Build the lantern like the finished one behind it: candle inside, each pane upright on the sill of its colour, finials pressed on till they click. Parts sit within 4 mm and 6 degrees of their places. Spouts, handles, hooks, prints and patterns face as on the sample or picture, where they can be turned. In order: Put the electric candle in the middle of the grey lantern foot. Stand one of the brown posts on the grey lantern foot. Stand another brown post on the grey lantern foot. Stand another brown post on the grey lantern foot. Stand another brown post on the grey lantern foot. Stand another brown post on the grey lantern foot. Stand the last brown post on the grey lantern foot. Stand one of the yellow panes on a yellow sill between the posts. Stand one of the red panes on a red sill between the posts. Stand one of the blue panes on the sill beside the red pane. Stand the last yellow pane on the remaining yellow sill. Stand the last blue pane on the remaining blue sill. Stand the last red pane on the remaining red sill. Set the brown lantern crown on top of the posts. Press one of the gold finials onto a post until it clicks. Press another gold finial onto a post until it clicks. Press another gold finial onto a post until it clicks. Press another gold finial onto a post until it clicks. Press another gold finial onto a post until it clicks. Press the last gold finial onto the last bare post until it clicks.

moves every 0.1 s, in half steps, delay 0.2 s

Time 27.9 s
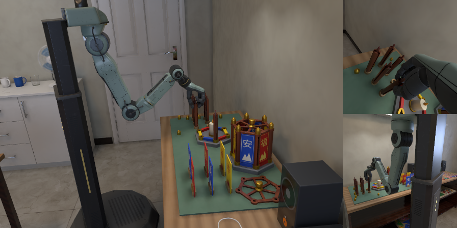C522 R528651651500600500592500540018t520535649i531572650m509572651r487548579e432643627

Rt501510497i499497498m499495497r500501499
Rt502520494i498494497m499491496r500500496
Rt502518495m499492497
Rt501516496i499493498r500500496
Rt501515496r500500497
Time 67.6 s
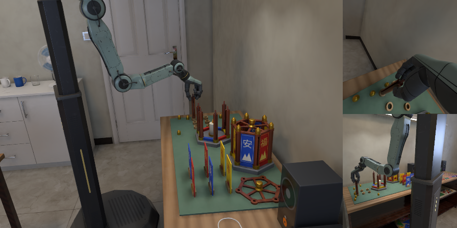C522 R526651684500600500585500553025t520533648i531576650m508577650r487548580e423602632

Rt500503500i500494500m500495500
R500500500t500504500i500494500m500495500
Rt500499500i500499499m500495500
Rt501504499i499497499m500498499
Rt501514496i498493497m499496497r500501497
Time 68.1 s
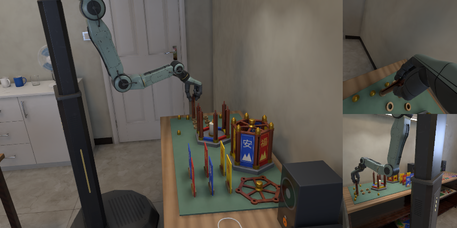C522 R526651684500600500585500553017t519534649i531570651m509571650r487548580e423602632

Rt502519495i498492497m499495496r500500496
Rm499494497
Rt502516496i498491497r500500497
Rm500493497r500500497
R500498500t502516495r500500497
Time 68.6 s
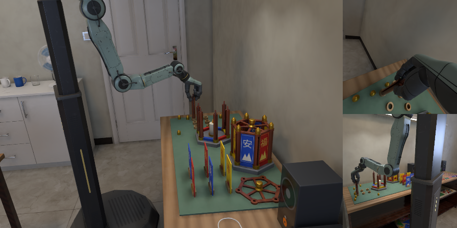C522 R526651684500600500585500553015t519536648i531570650m508571649r487548576e423602632

R500488500t502517495i498490497m500492497r500500497
R500474500r500501497
R500452498t502518495r500501497
R502430496500502500500r500501497
R507416487500508500500t502520494i498489496m499491496r500501497
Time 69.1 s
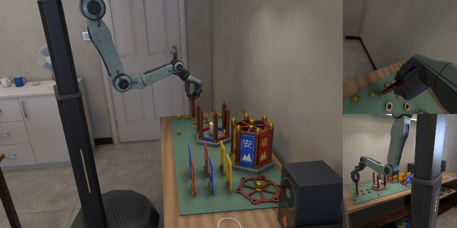C522 R526645684500600500585500553015t519536648i531570650m508571649r487549571e424602632

R512416475500516500500t503522493i498487495m499490495
R518440460500526500500r500502499
R523470448500532500500m500490496
R526496441500536500500i498488496
R528510439500538500500
